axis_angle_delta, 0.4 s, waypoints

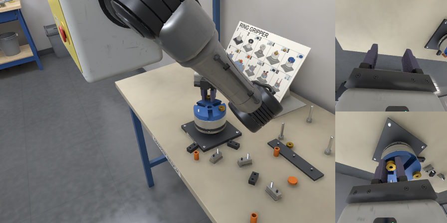R 345 67 137, 0 0 -100, 61 -79 0, 22. L 351 357 229, 0 0 -100, -6 -100 0, 60. Base. Camera -141 -662 698, 32 75 -58, 88 -46 -11

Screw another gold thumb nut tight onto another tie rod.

right position: 0.1 0.1 -0.2; rotation: 0.01 0.00 -1.00 50.4; gripper: 0.0
left position: 0.0 0.1 0.0
base: 0.0 0.0 0.0
